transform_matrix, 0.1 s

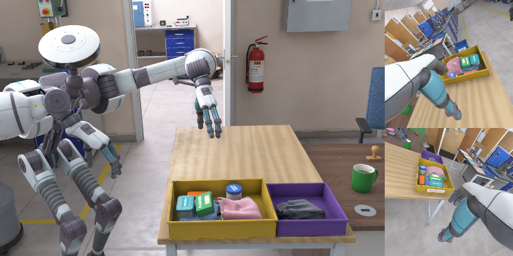R 616 -206 185, -1 10 -99, 99 16 0, 101, tips 21 -2 153, 30 118 155, 6 119 155. L 734 203 215, 11 -7 -99, -86 50 -12, 119, tips 21 14 152, 30 -129 154, 6 -130 155. Base. Camera 1587 -842 757, -62 70 -37, 76 65 -3
right matrix: -0.156 0.988 -0.013 0.616 0.982 0.157 0.102 -0.206 0.103 0.003 -0.995 0.185; gripper: 0.101; thumb: 0.021 -0.002 0.153; index: 0.030 0.118 0.155; middle: 0.006 0.119 0.155
left matrix: -0.500 -0.859 0.106 0.734 -0.866 0.496 -0.065 0.203 0.003 -0.124 -0.992 0.215; gripper: 0.119; thumb: 0.021 0.014 0.152; index: 0.030 -0.129 0.154; middle: 0.006 -0.130 0.155
base: 0.000 0.000 0.000

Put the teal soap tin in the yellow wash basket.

done
